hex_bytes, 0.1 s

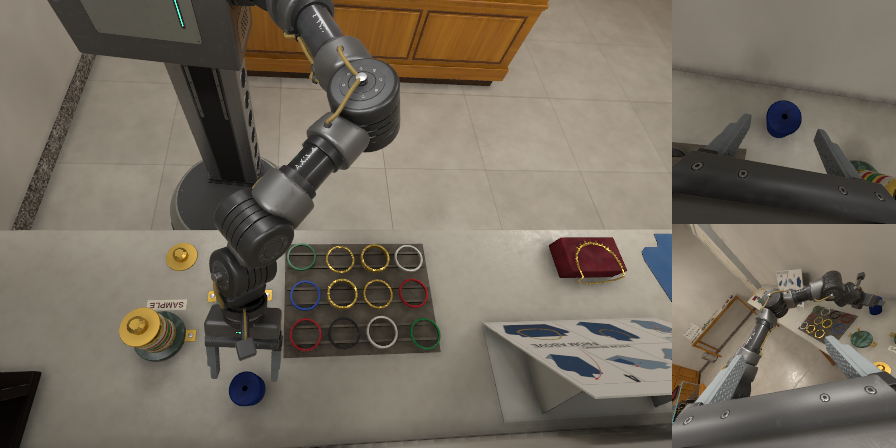R -287 251 477, 87 42 -26, -44 40 -81, 110. L -94 657 45, -3 79 -61, -100 0 4, 88. Base. Camera 765, 8 89 45, 100 -9 0

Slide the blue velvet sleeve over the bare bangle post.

8008008008008008000007FE80283B800800800333800800800
